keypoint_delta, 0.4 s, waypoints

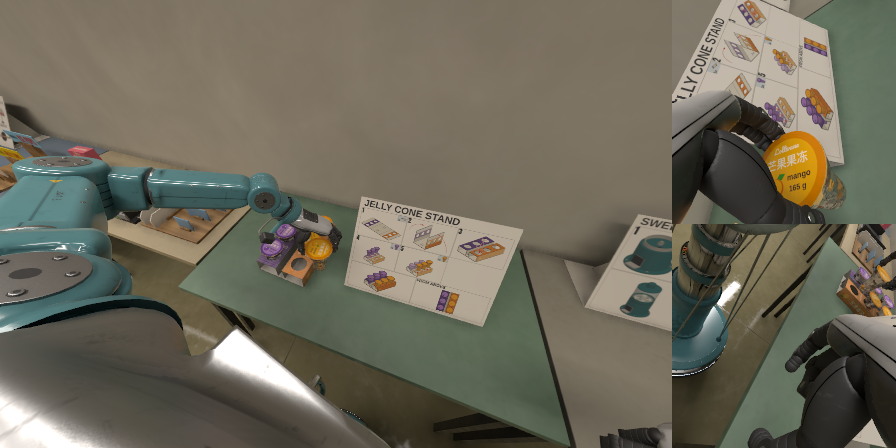R 423 443 -20, 12 99 -6, -89 14 43, 42, tips 15 8 118, 15 86 118, 6 44 74. L -47 484 383, 0 100 0, -98 0 -17, 65, tips 15 -5 124, 21 -86 126, 4 -85 125. Base. Head 33 45. Camera 676, 0 71 70, 100 0 0

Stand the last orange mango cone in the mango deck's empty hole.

R500500500t500500500i500500500m500500500 L424501548513500503486500498t500490500i500507500m500505499
